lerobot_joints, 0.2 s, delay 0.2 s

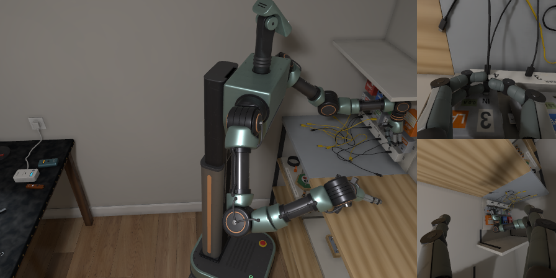R joints 11 41 122 86 -80 -127, 476 -177 286, 30 76 -58, -93 36 0, 126, tips 0 -75 146, 12 74 147, -12 74 147. L joints 45 20 56 12 -95 -74, 641 431 111, 11 6 -99, -46 89 0, 4, tips 0 12 129, 12 -7 130, -12 -11 131. Torso joints 799. Base. Camera 324 -1097 1096, -32 73 -60, 91 40 0
{"right_j1.pos": 10.6, "right_j2.pos": 40.8, "right_j3.pos": 121.7, "right_j4.pos": 85.7, "right_j5.pos": -80.0, "right_j6.pos": -126.8, "right_grip.pos": 100, "right_thumb_x.pos": 0.0, "right_thumb_y.pos": -74.9, "right_thumb_z.pos": 145.6, "right_index_x.pos": 11.5, "right_index_y.pos": 73.7, "right_index_z.pos": 146.7, "right_middle_x.pos": -11.5, "right_middle_y.pos": 73.7, "right_middle_z.pos": 146.7, "left_j1.pos": 45.0, "left_j2.pos": 20.1, "left_j3.pos": 55.7, "left_j4.pos": 12.3, "left_j5.pos": -94.9, "left_j6.pos": -74.2, "left_grip.pos": 3, "left_thumb_x.pos": 0.0, "left_thumb_y.pos": 11.9, "left_thumb_z.pos": 129.3, "left_index_x.pos": 11.5, "left_index_y.pos": -7.1, "left_index_z.pos": 130.0, "left_middle_x.pos": -11.5, "left_middle_y.pos": -11.1, "left_middle_z.pos": 130.8, "t1.pos": 799.0, "forward.pos": 0.0, "left.pos": 0.0, "turn_left.pos": 0.0}

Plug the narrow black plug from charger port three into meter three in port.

{"right_j1.pos": 11.0, "right_j2.pos": 40.0, "right_j3.pos": 121.4, "right_j4.pos": 85.2, "right_j5.pos": -80.7, "right_j6.pos": -126.9, "right_grip.pos": 100, "right_thumb_x.pos": 0.0, "right_thumb_y.pos": -74.9, "right_thumb_z.pos": 145.6, "right_index_x.pos": 11.5, "right_index_y.pos": 73.6, "right_index_z.pos": 146.8, "right_middle_x.pos": -11.5, "right_middle_y.pos": 73.6, "right_middle_z.pos": 146.8, "left_j1.pos": 47.7, "left_j2.pos": 19.8, "left_j3.pos": 50.8, "left_j4.pos": 11.4, "left_j5.pos": -92.7, "left_j6.pos": -75.3, "left_grip.pos": 0, "left_thumb_x.pos": 0.0, "left_thumb_y.pos": -7.0, "left_thumb_z.pos": 115.0, "left_index_x.pos": 11.5, "left_index_y.pos": 7.6, "left_index_z.pos": 120.5, "left_middle_x.pos": -11.5, "left_middle_y.pos": 6.9, "left_middle_z.pos": 119.6, "t1.pos": 799.0, "forward.pos": -0.1, "left.pos": 0.0, "turn_left.pos": 0.0}
